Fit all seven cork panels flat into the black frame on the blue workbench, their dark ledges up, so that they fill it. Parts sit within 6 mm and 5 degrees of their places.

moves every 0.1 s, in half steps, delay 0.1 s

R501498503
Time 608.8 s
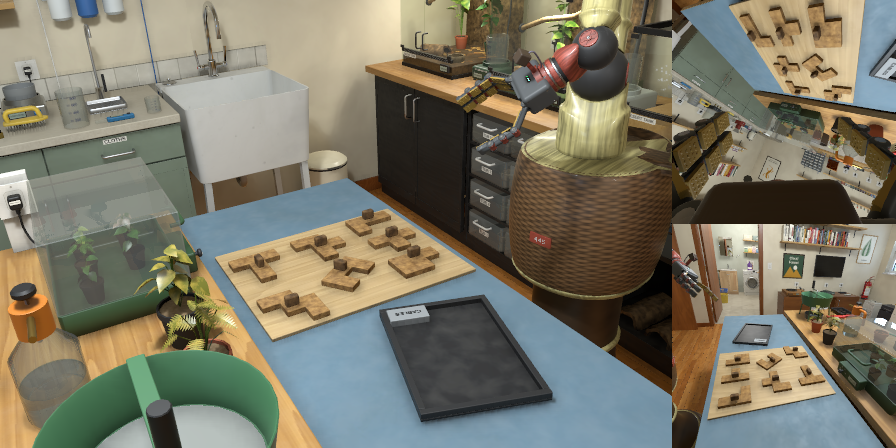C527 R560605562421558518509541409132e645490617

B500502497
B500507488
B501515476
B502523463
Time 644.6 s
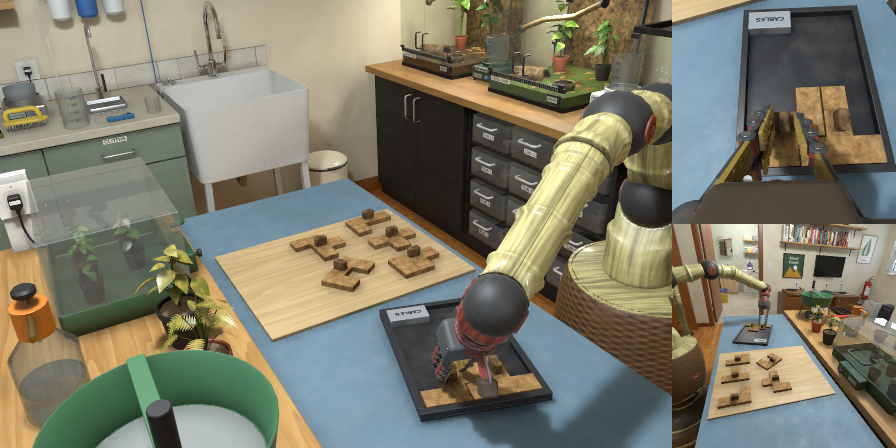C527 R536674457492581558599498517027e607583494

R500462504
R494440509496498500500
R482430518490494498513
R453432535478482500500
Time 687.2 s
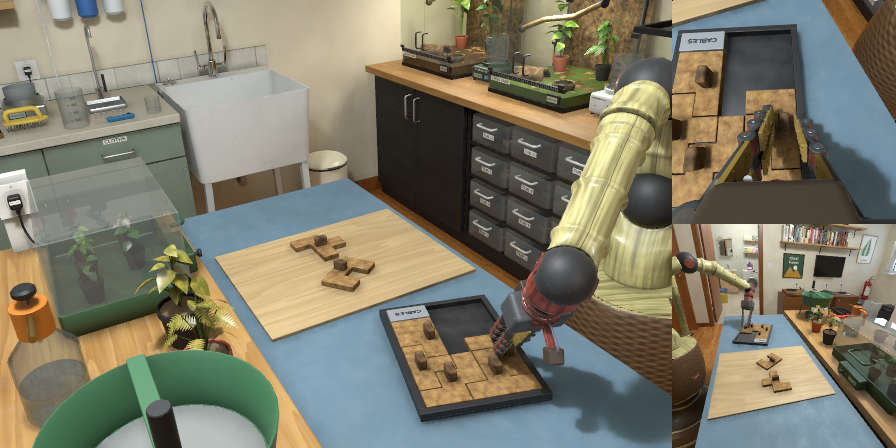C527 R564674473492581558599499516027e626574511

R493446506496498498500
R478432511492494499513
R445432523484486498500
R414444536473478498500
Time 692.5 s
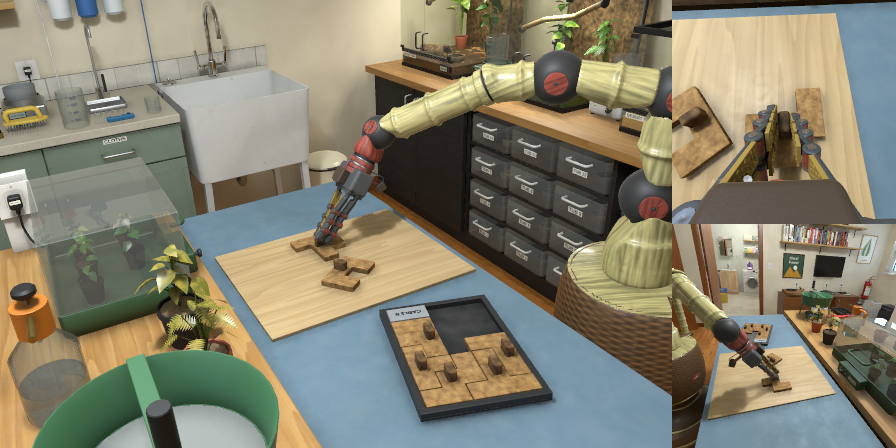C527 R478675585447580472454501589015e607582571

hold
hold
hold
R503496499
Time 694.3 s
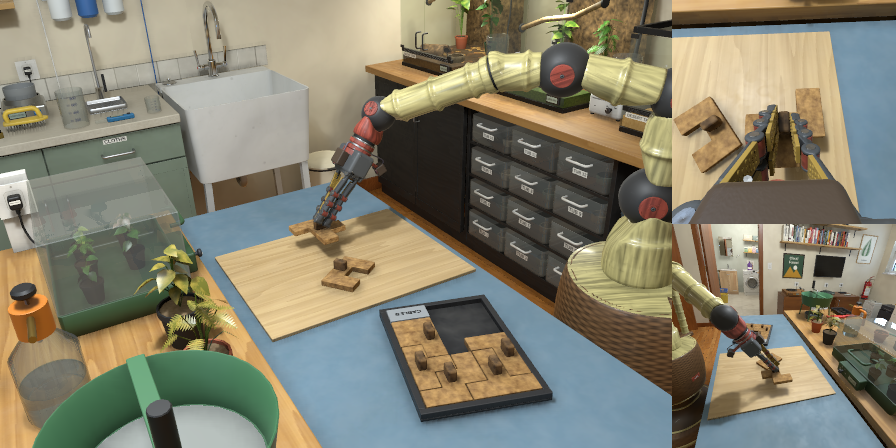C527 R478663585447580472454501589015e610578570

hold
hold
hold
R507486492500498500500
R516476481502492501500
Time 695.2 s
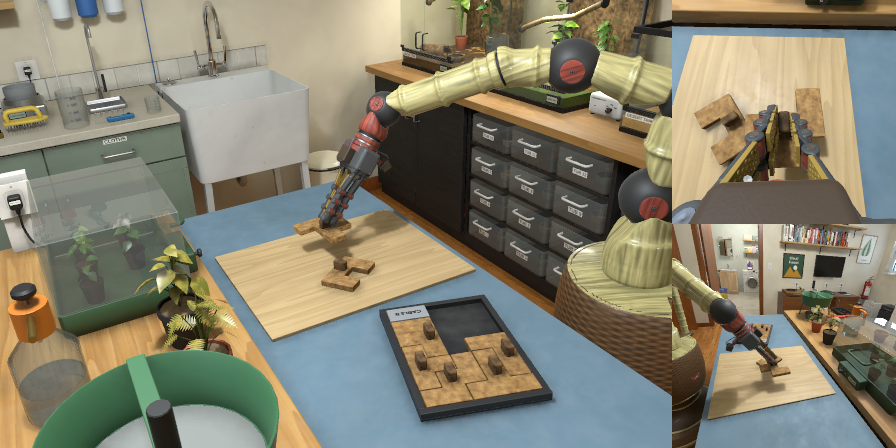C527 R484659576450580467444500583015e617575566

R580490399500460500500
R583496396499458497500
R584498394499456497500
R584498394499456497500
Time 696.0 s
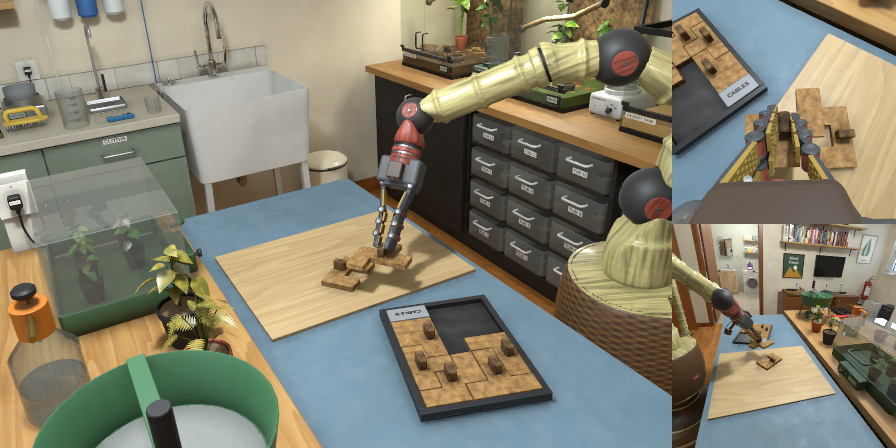C527 R517658535475580446408498540015e634570556

R585500396499458497500
R585500396498456499500
R585502396498456499500
R582506399498458499500
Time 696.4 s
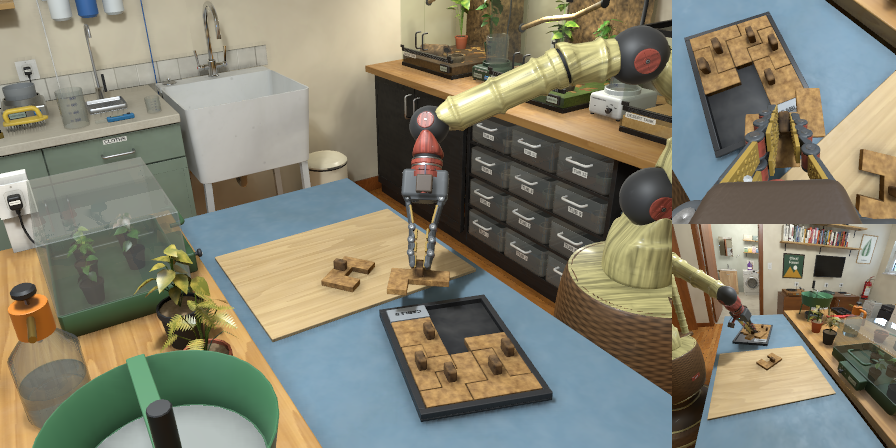C527 R536658512494581441400499508015e640569553

R574512409498462499500
R563520424498468499500
R547532448498478499500
R530540469498486499500
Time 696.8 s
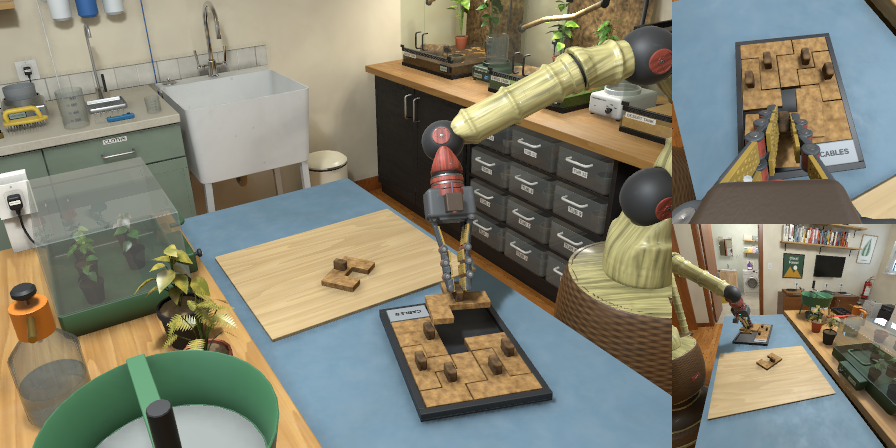C527 R548663496507581441401499487015e641570551

R514538486
R503528497
R502512501
hold
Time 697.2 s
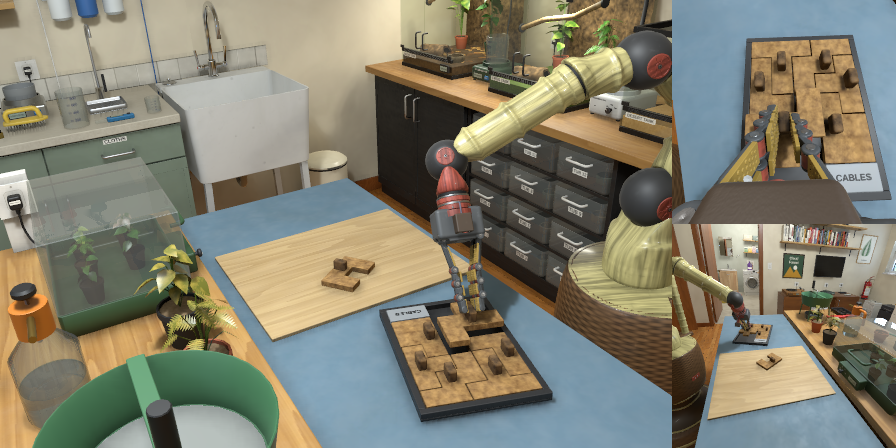C527 R550669494509580441401499484015e639572550

hold
R501498503
R501498503
hold
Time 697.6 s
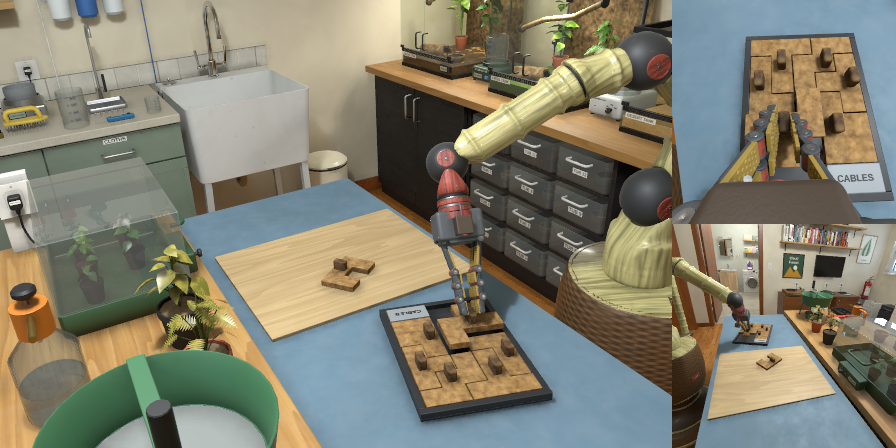C527 R550669494509580441401499484015e639572550

hold
R503496503
hold
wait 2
Re488492497
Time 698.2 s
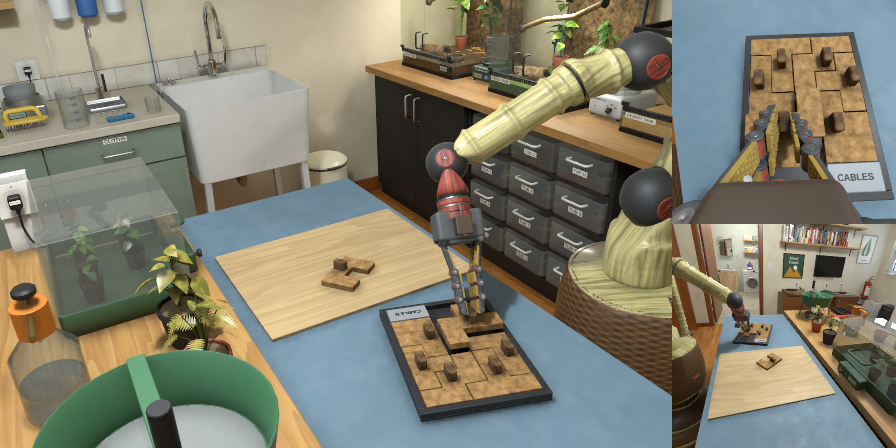C527 R550669495509580441401499484015e639572550

R500498500499498497500
R500500500
R500500500499500497500
R501502503
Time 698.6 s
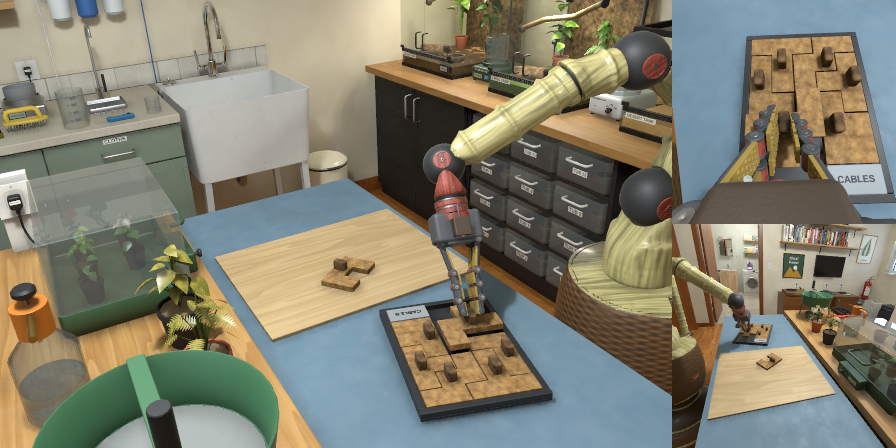C527 R550670494511580441401501483015e637571550

R501502503
R502504501
R502504501
R502506501
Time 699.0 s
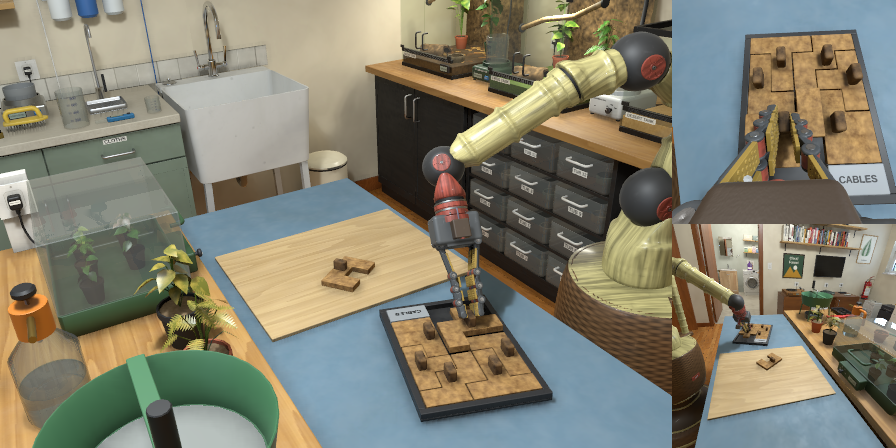C527 R550672494511580441401501483015e637572550

R502506501
R502506501
R504504500
R504504500
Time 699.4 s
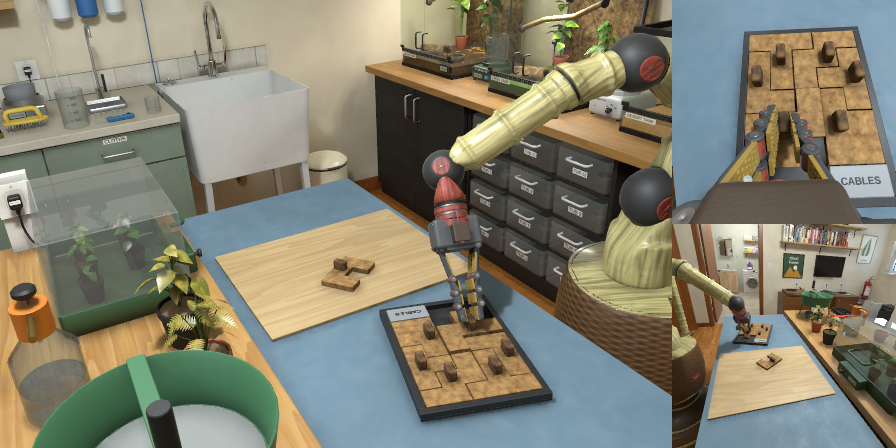C527 R550673494511580441401501483015e636572550

R502504501
R501504503
R501504503
R502496501
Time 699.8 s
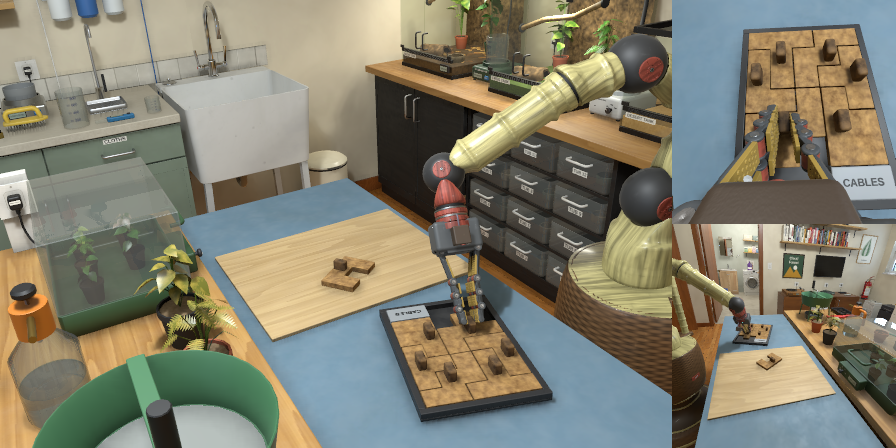C527 R550674494511580441401501483015e636572550

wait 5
R503496503500500500512
hold
hold
R502498501
hold
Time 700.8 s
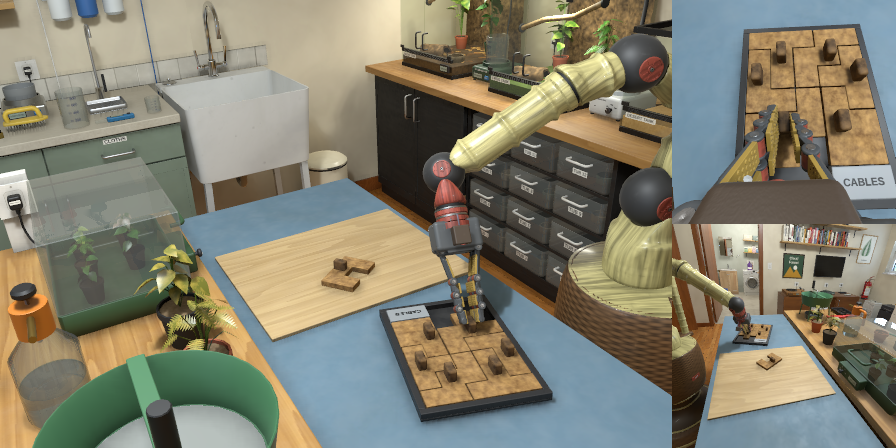C527 R550674494511580441401501483019e636572550

hold
R502494501
R502482501
R501466503
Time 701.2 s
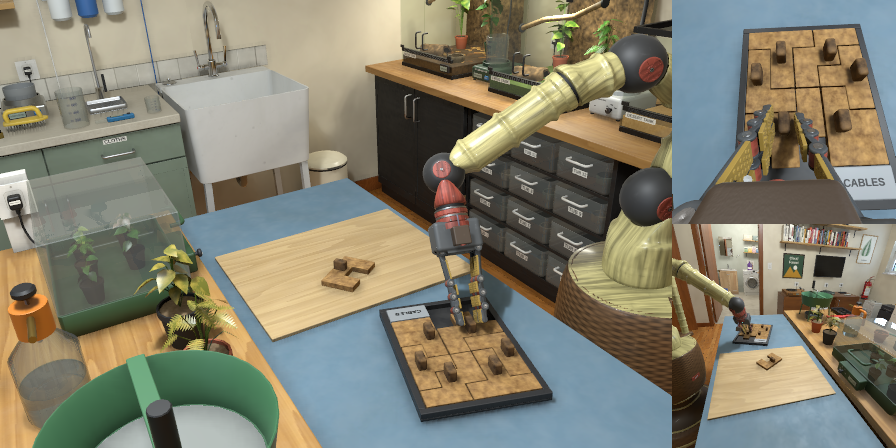C527 R550674494511580441401501483027e636572550

R490448504501504503500
R474434507503508503513
R440436510508522507500
R403448517514534514500
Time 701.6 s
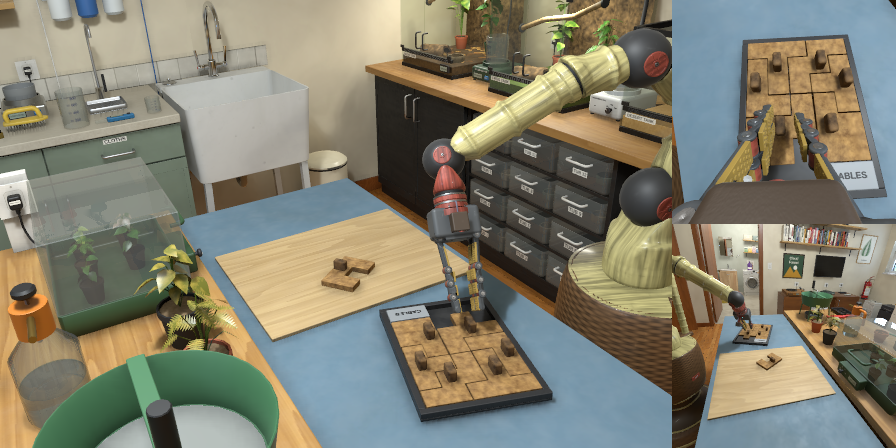C527 R546664495507581441401499487027e638569550

R381462521516544519500
R376472523516550524500
R382480525515552526500
R387484528515552528500e489502491
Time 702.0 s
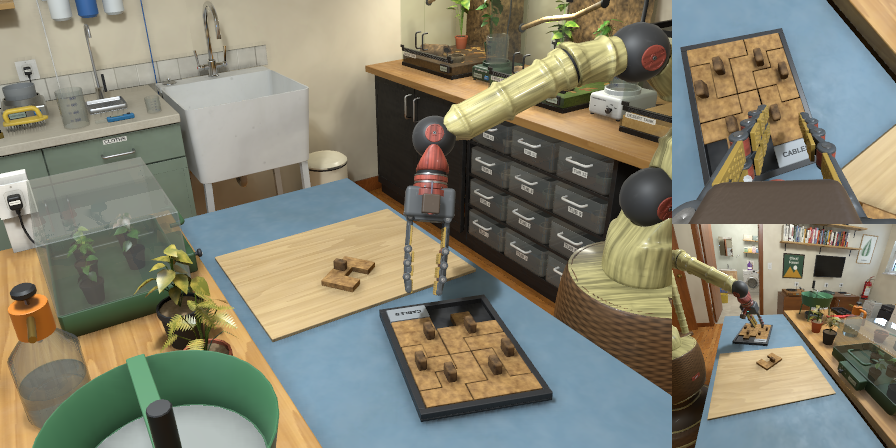C527 R522658498480586453402487517040e635567549

R391486534510554528500e487504490
R397490536508554529500e483506489
R400488539503556525500e473506487
R404490541496556520500
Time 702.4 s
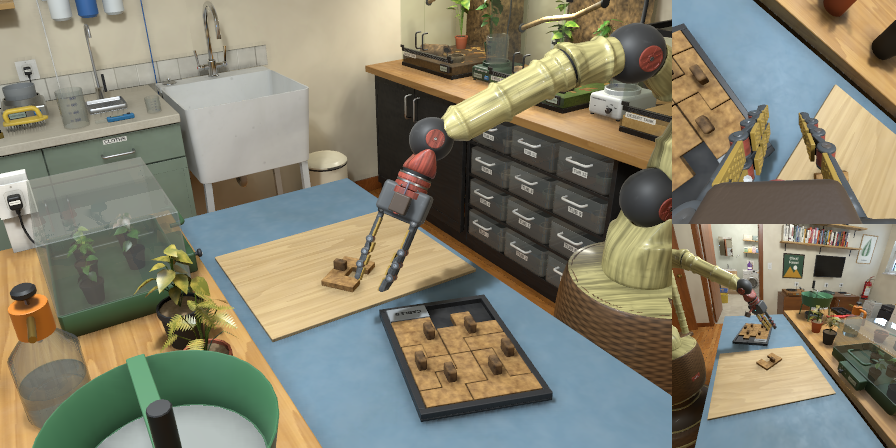C527 R498656506449582474421467552040e632567547

R409494547488556513500
R418496553481554505500
R431496558474554500500
R447496561471552497500
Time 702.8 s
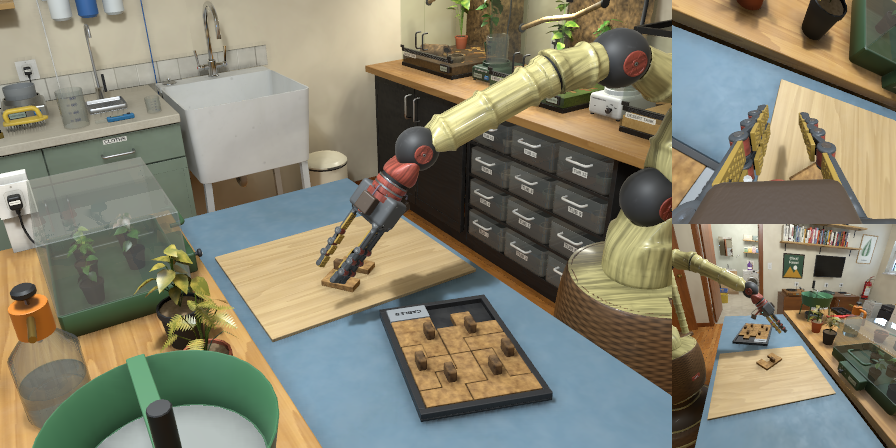C527 R483655514439578486444470577040e622569546

R463496565471554497500
R479496567474554496500
R495500571480556496500
R507500572484556496500
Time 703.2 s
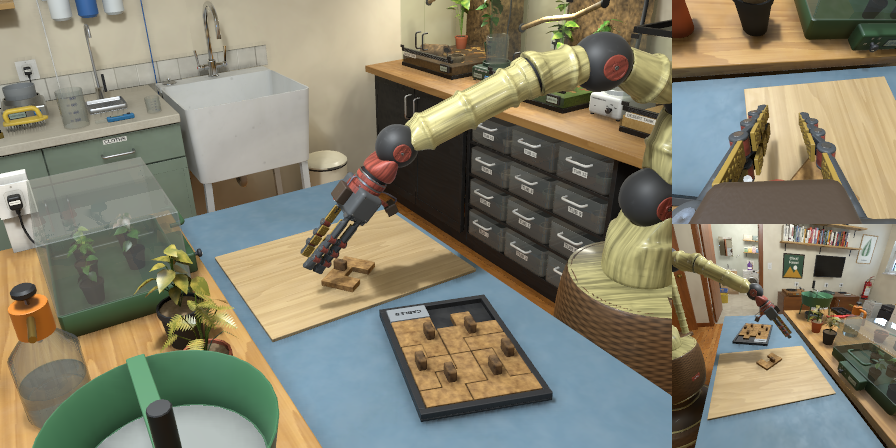C527 R475655527438578494476489597040e618570547

R523504576489558495500
R537506578491558496500
R549514576494554500500
R553520571496550500500
